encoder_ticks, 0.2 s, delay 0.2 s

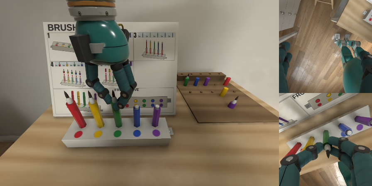R joints 84 41 -74 111 83 -87 -139, 373 -53 128, 0 -1 -100, -70 -71 1, 8, tips 0 -12 145, 12 13 146, -12 14 146. L joints 6 129 23 107 -47 94 -60, 313 358 418, 0 -1 -100, 1 -100 1, 126, tips 0 75 145, 12 -74 147, -12 -74 147. Torso joints 486. Base. Head -24 37. Camera 188 -36 277, 73 -33 -60, -41 -91 0
3000,2516,1200,3314,2996,1057,470,8,0,-12,145,12,13,146,-12,14,146,2115,3517,2304,3271,1517,3116,1362,126,0,75,145,12,-74,147,-12,-74,147,486,0,0,2048,1775,2465

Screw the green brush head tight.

2979,2514,1222,3313,2982,1039,1001,0,0,3,138,12,1,141,-12,2,141,2114,3517,2305,3271,1517,3116,1362,126,0,75,145,12,-74,147,-12,-74,147,486,0,0,2048,1775,2465
